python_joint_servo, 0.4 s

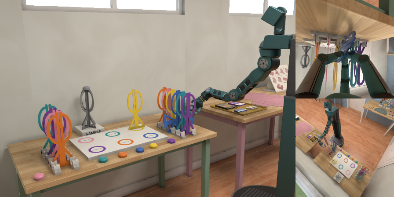R joints 12 38 55 46 -68 -159, 617 86 818, -7 86 -50, -91 15 38, 0, tips 0 -11 152, 6 3 152, -6 3 151. Torso joints 596. Base. Camera -602 1796 1416, 69 -69 -22, -71 -70 -2
arm.servo_j([0.208, 0.656, 0.966, 0.803, -1.187, -2.776])
arm.gripper.move(0.000)
arm.move_thumb(0.000, -0.011, 0.152)
arm.move_index(0.006, 0.003, 0.152)
arm.move_middle(-0.006, 0.003, 0.151)
torso.move(0.596)
base.move(0.000, 0.000, 0.000)

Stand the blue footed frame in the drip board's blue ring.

arm.servo_j([0.199, 0.442, 1.438, 0.745, -1.185, -2.706])
arm.gripper.move(0.031)
arm.move_thumb(0.000, 0.016, 0.134)
arm.move_index(-0.023, -0.014, 0.125)
arm.move_middle(0.024, -0.014, 0.124)
